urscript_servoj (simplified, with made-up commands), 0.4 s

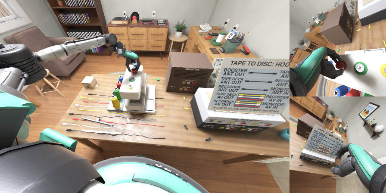R joints 93 113 -47 128 103 -81 20, 313 -397 545, 14 0 -99, 99 0 14, 44, tips 16 17 125, 24 76 125, 6 76 125, -10 40 66, -21 39 59. L joints 86 59 -89 80 102 -51 -27, 580 291 264, -1 2 -100, -75 66 2, 29, tips 16 -24 124, 24 -69 125, 6 -69 125, -10 -40 62, -21 -39 56. Torso joints 332. Base. Head 20 48. Camera 92 28 644, 59 23 -77, 34 -94 -1
right: servoj([1.6237, 1.9766, -0.8252, 2.2390, 1.7982, -1.4053, 0.3478])
right: rq_move(139)
right: set_thumb([0.016, 0.017, 0.125])
right: set_index([0.024, 0.076, 0.125])
right: set_middle([0.006, 0.076, 0.125])
right: set_ring([-0.010, 0.040, 0.066])
right: set_little([-0.021, 0.039, 0.059])
left: servoj([1.4938, 1.0271, -1.5508, 1.3901, 1.7820, -0.8952, -0.4650])
left: rq_move(178)
left: set_thumb([0.016, -0.024, 0.124])
left: set_index([0.024, -0.069, 0.125])
left: set_middle([0.006, -0.069, 0.125])
left: set_ring([-0.010, -0.040, 0.062])
left: set_little([-0.021, -0.039, 0.056])
set_torso([0.332])
set_base([0.000, 0.000, 0.0000])
set_head([0.3493, 0.8379])

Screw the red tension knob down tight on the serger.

right: rq_move(138)
right: set_ring([-0.010, 0.041, 0.065])
left: servoj([1.5810, 1.0516, -1.6799, 1.6429, 1.1091, -0.9257, 0.7428])
left: set_thumb([0.016, -0.024, 0.125])
left: set_index([0.024, -0.068, 0.125])
left: set_ring([-0.010, -0.040, 0.064])
left: set_little([-0.021, -0.039, 0.059])
set_base([0.000, 0.000, 0.0003])
